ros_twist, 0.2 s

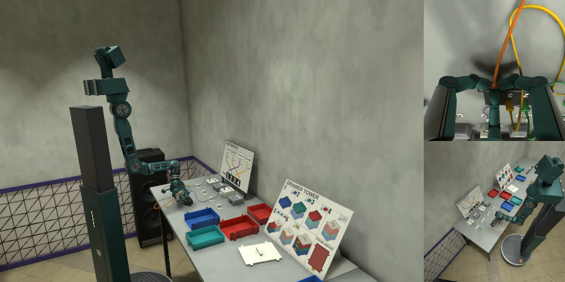R 340 -150 24, 18 -8 -98, 80 59 10, 11, tips 0 -16 136, 13 8 136, -8 5 135. Base. Camera -775 -1511 825, 71 67 -23, 68 -73 -6

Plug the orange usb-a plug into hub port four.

twist: {linear: {x: 0.005, y: -0.004, z: 0.010}, angular: {x: 0.00, y: 0.00, z: 0.00}}
gripper: {position: 0.000}
thumb: {thumb_x: 0.000, thumb_y: 0.010, thumb_z: -0.010}
index: {index_x: -0.005, index_y: 0.000, index_z: -0.010}
middle: {middle_x: 0.017, middle_y: -0.006, middle_z: -0.011}
cmd_vel: {linear: {x: 0.000, y: 0.000}, angular: {z: 0.00}}
